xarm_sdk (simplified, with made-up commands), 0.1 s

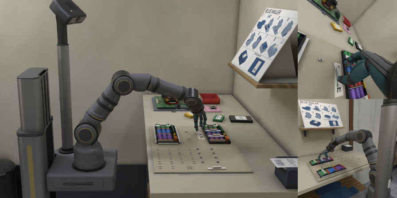R 571 158 49, 5 7 -100, 60 80 8, 38, tips 13 14 104, 20 64 105, 5 65 106. Base. Camera 264 -1561 668, 3 96 -27, 100 -3 1
arm.set_servo_cartesian([570.6, 158.1, 48.8, 175.3, -0.1, 143.2])
arm.set_gripper_position(403)
arm.move_thumb(12.6, 13.9, 104.3)
arm.move_index(20.3, 64.3, 105.2)
arm.move_middle(5.3, 65.1, 105.7)
base.move(0.0, 0.0, 0.0)

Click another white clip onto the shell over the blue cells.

arm.set_servo_cartesian([570.5, 158.7, 30.0, 175.3, -0.2, 143.2])
arm.set_gripper_position(295)
arm.move_thumb(12.6, 18.8, 104.3)
arm.move_index(20.3, 59.8, 105.2)
arm.move_middle(5.3, 59.7, 104.7)
base.move(0.0, -0.1, 0.0)
